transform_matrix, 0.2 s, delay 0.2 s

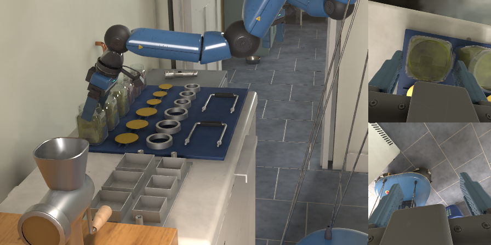R 507 -352 85, 0 0 -100, 0 -100 0, 94. L 556 554 104, 38 18 -91, 42 -91 0, 83. Base. Camera -558 1522 677, 58 -71 -40, -79 -62 -5
right matrix: 1.000 0.000 -0.001 0.507 0.000 -1.000 0.000 -0.352 -0.001 0.000 -1.000 0.085; gripper: 0.094
left matrix: 0.821 0.423 0.383 0.556 0.384 -0.906 0.178 0.554 0.422 0.001 -0.906 0.104; gripper: 0.083
base: 0.000 0.000 0.000

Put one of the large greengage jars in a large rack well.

right matrix: 1.000 0.000 0.000 0.506 0.000 -1.000 0.000 -0.352 0.000 0.000 -1.000 0.085
left matrix: 0.820 0.423 0.385 0.563 0.383 -0.906 0.179 0.557 0.425 0.001 -0.905 0.086
